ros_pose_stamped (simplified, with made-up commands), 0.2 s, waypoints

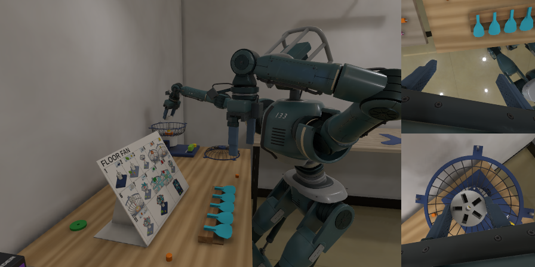R 456 -746 246, 27 -33 -91, -77 -63 0, 58. L 380 291 330, 0 -1 -100, -71 -71 0, 110. Base. Camera 635 856 507, -24 -94 -23, -97 25 0
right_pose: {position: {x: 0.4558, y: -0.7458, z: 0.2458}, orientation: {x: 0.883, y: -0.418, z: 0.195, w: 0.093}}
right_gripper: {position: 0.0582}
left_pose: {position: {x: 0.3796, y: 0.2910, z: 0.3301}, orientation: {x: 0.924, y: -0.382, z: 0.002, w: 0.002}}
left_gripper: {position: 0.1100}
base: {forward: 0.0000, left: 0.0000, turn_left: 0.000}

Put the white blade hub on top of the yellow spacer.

right_pose: {position: {x: 0.4548, y: -0.7460, z: 0.2408}, orientation: {x: 0.882, y: -0.418, z: 0.194, w: 0.093}}
right_gripper: {position: 0.0483}
left_pose: {position: {x: 0.3795, y: 0.2911, z: 0.3301}, orientation: {x: 0.924, y: -0.382, z: 0.002, w: 0.002}}
